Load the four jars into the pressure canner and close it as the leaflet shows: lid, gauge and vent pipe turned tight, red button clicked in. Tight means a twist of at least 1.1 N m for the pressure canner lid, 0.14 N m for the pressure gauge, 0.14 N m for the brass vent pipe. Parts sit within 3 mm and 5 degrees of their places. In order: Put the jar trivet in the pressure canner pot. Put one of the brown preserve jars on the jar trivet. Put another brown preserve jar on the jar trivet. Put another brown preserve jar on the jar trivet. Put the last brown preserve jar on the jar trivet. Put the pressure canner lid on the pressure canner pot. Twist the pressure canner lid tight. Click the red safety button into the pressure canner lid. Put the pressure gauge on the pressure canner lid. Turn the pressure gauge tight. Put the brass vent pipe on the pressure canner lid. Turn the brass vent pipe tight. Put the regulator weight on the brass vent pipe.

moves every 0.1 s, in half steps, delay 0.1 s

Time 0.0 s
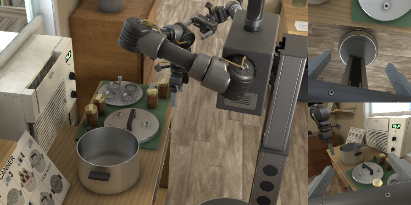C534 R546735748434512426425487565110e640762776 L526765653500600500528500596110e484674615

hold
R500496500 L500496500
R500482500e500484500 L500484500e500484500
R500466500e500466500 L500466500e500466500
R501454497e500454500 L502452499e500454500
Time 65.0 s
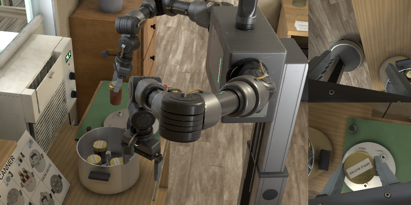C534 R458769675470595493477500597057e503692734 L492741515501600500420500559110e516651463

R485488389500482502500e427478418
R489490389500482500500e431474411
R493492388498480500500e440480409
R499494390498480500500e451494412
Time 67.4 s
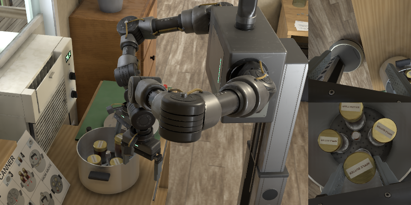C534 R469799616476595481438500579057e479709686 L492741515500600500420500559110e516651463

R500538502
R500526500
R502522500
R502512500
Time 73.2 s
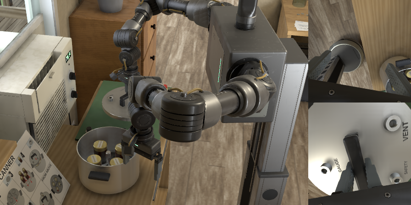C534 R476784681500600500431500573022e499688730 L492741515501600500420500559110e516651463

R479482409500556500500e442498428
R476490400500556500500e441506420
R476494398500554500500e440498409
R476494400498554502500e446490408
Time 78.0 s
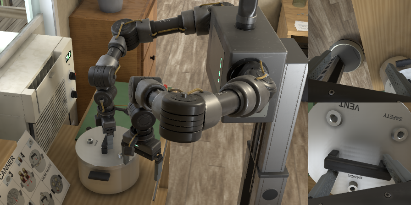C534 R456787607500600500528500404091e473697661 L492741515500600500420500559110e515651463

hold
hold
R500502500500500500500
R500492502500486500500
R500458504500472502500e493448509
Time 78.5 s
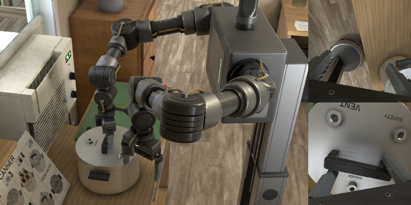C534 R457787607500600500531500405090e473696661 L492741515500600500420500559110e516651463

R495426508498464506500e489410517
R466434521495464516500e493424535
R435462539494468529460e499456556
R425490566493472539460e505486588
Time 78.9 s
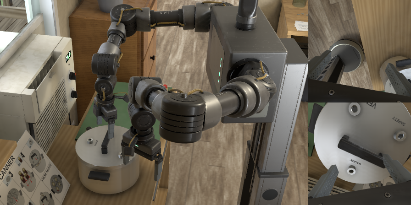C534 R452775610492600498554502416090e471683664 L492741515500600500420500559110e515651463

R437508591493474543460e514502617
R461514608495476539463e524506626
R479514614499480536500
R493510615503482532500
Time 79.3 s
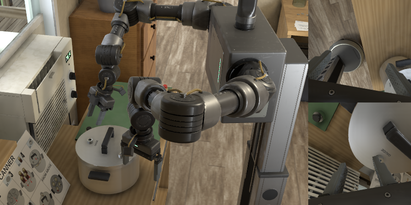C534 R440776629465593490566517427045e474682686 L491741515501600500420500559110e516651463

R501512614506484528500
R507512616510484525500e557510610
R512514617514486523500
R516512617516488519500
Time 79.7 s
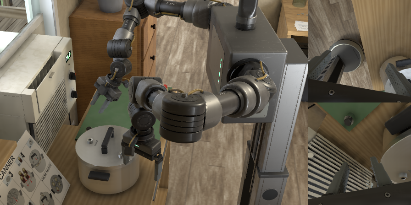C534 R441779653449585490569534436044e484685711 L492741515501600500420500559110e516651463

R519514615517490515500
R523514614519490512500
R527514616523490510500e585520579
R531514616525490506500e582510572
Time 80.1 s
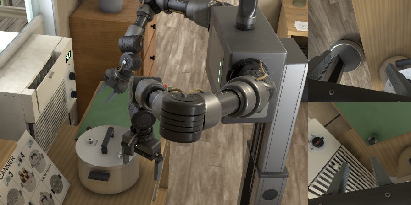C534 R445782678440580497569549447044e499688730 L492741515500600500420500559110e516651463

R535514614524492502500e581510560
R537516613524492500500e583508555
R541516613526492498500
R545516611526492494500
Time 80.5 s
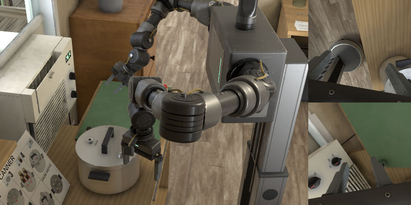C534 R453785702440579507572558461044e516690744 L492741515501600500420500559110e516651463

R547516607521492490500
R553518606519492486500
R555518606517490485500
R559520604515488483500
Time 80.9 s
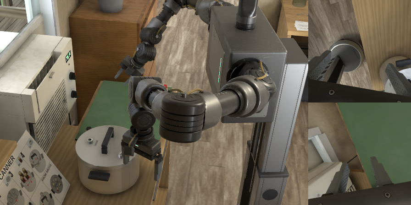C534 R463788724445582516578557475044e531688751 L492741515501600500420500559110e516651463

R562520599512488481500
R568520595510488479500
R570522593506486477500
R575524588502486474500
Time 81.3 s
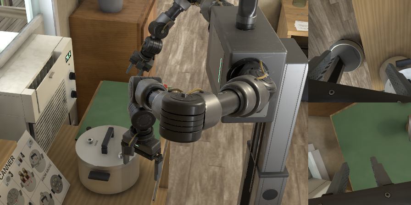C534 R477793745456588519587547487044e544686756 L492741515500600500420500559110e516651463

R581524582500484472500
R590526575497482468500
R598528564493480464500
R604530542489480463500
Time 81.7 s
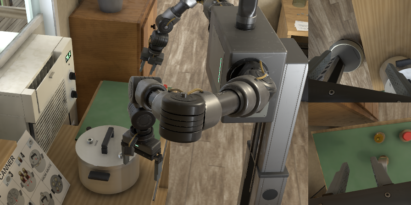C534 R494798762473595513596527499044e553684757 L492741515500600500420500559110e516651463

R606534519487480463500
R592546501487482469500
R568554493490486477500
R536552497495492486500
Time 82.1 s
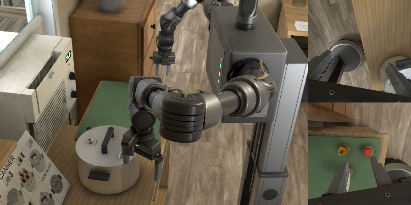C534 R515807765495600502599504511044e553685757 L492741515500600500420500559110e516651463

R514544503497498492500
R504526504
R502510500500500500500
R500500500
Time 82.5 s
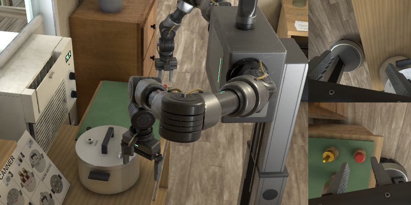C534 R518814765501600500599500513044e546690756 L492741515501600500420500559110e516651463

hold
hold
hold
hold
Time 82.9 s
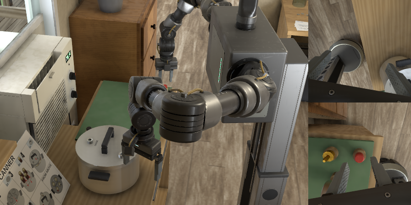C534 R518814765500600500599500513044e546690756 L492741515500600500420500559110e516651463

R498500500
hold
hold
hold
R500514500
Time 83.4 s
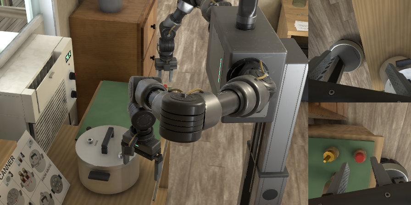C534 R517814765500600500599500513044e546690756 L492741515500600500420500559110e516651463

R500528500
R502532500e485526493
R500528500
R502524500
